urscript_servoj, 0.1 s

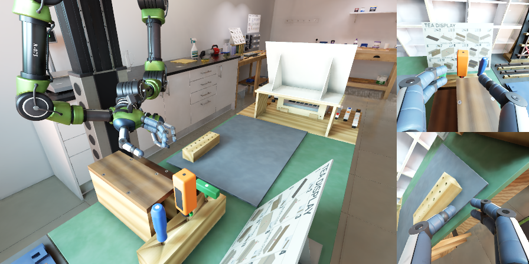R joints -77 -25 99 -96 -46 -108, 325 27 58, 78 5 -63, -40 -74 -55, 26, tips 0 -22 145, 12 22 147, -12 21 147. L joints -54 12 92 -7 -34 109, 544 -244 249, 92 -12 -38, -15 -99 -5, 58, tips 0 38 146, 12 -37 147, -12 -37 147. Torso joints 727. Base. Camera 932 -538 534, -55 70 -46, 79 61 -1
servoj([-1.3506, -0.4410, 1.7198, -1.6739, -0.8077, -1.8855]) # right
rq_move(202) # right
set_thumb([0.000, -0.022, 0.145]) # right
set_index([0.012, 0.022, 0.147]) # right
set_middle([-0.012, 0.021, 0.147]) # right
servoj([-0.9403, 0.2088, 1.6141, -0.1184, -0.5874, 1.9084]) # left
rq_move(138) # left
set_thumb([0.000, 0.038, 0.146]) # left
set_index([0.012, -0.037, 0.147]) # left
set_middle([-0.012, -0.037, 0.147]) # left
set_torso([0.727])
set_base([0.000, 0.000, 0.0000])

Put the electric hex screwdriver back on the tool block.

halt
